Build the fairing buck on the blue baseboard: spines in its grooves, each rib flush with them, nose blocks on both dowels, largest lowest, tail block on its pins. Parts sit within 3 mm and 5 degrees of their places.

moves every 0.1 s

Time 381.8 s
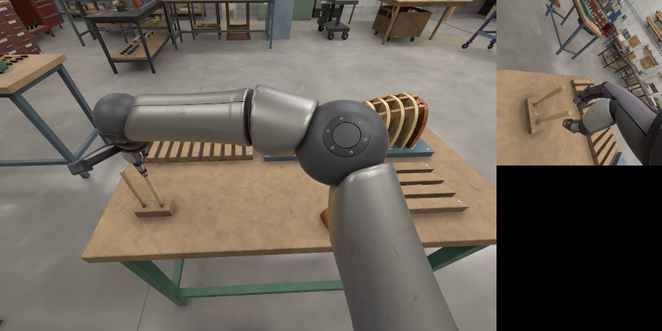C546 R435584329500600500439500579032t513517605i520562605m506561605r492534556e522533290

R500518499
R500515499
R500509499
hold
hold
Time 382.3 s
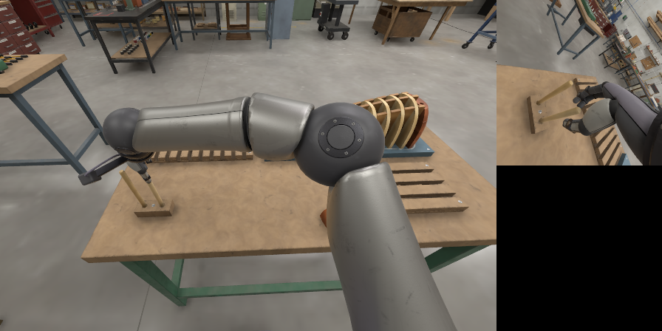C546 R436589329500600500439500579032t513517605i520562605m506561605r492534556e522534291

Rt500506499i500497500m500496500
Ri500496500
Rt500506500i500496500m500495500
Ri500496500m500495500
Rt500503500i500496500m500495500
Rt500504500i500496500m500495500
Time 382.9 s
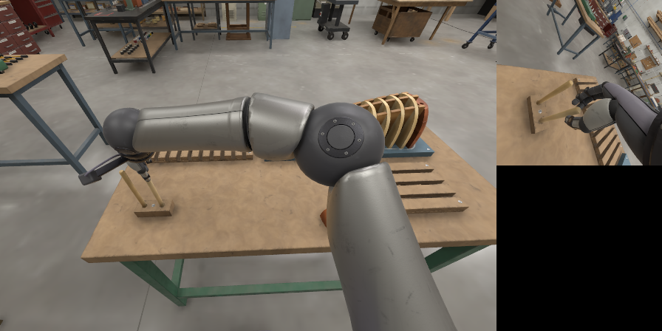C546 R436589329500600500439500579019t513524605i520556605m506554605r492534556e522534291

Rt500504500i500496500m500495500
Rt500504500i500496500m500495500
Rt500504500i500496500m500495500
Rt500504500i500496500m500495500
Rt500504500i500495500m500495500
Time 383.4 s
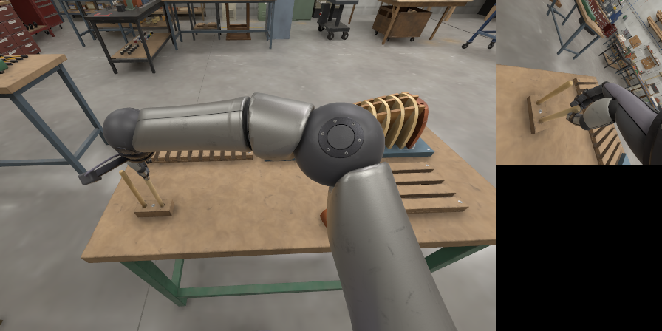C546 R436589329500600500439500579007t513529605i520550605m506547605r492534556e522534291

Rt500499500i500499500m500495500
Rt500504498i500499499m500499499
Rt501509497i499497499m499499498r500500498
Rt501512496i499496498m499499498
Rt500508498i499496499r500500497
